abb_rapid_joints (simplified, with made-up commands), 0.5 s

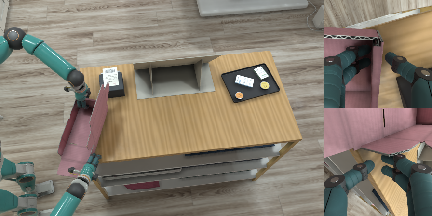R joints 86 70 -89 106 100 -14 -19, 540 -102 851, 36 69 -62, 33 53 78, 10, tips 0 -14 146, 12 13 146, -12 13 147. L joints 109 58 -102 88 100 -70 -66, 542 217 856, -1 7 -100, 44 90 6, 22, tips 0 20 146, 12 -19 147, -12 -19 146. Torso joints 440. Base. Camera 697 -610 2203, 14 45 -88, 96 -27 1
T_ROB_R: MoveAbsJ [85.7,70.4,-88.7,106.1,100.3,-13.6,-18.6], v10, fine, tool0;
T_ROB_R: g_MoveTo 10.1;
T_ROB_R: Set_thumb [0.0,-14.2,145.6];
T_ROB_R: Set_index [11.5,13.2,146.4];
T_ROB_R: Set_middle [-11.5,12.8,146.8];
T_ROB_L: MoveAbsJ [109.5,58.2,-101.8,88.5,100.3,-70.0,-66.0], v10, fine, tool0;
T_ROB_L: g_MoveTo 22.2;
T_ROB_L: Set_thumb [0.0,20.0,145.7];
T_ROB_L: Set_index [11.5,-19.2,146.8];
T_ROB_L: Set_middle [-11.5,-19.4,146.5];
Set_torso [440.0];
Set_base [0.0,0.0,0.0];

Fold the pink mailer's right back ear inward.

T_ROB_R: MoveAbsJ [86.3,70.5,-89.3,106.5,99.3,-13.3,-17.2], v10, fine, tool0;
T_ROB_R: g_MoveTo 10.0;
T_ROB_R: Set_thumb [0.0,-14.2,145.7];
T_ROB_R: Set_index [11.5,13.3,146.6];
T_ROB_R: Set_middle [-11.5,12.7,146.8];
T_ROB_L: g_MoveTo 21.9;
T_ROB_L: Set_thumb [0.0,19.9,145.7];
T_ROB_L: Set_index [11.5,-19.4,147.0];
T_ROB_L: Set_middle [-11.5,-19.5,146.4];
Set_base [0.0,-0.1,0.0];
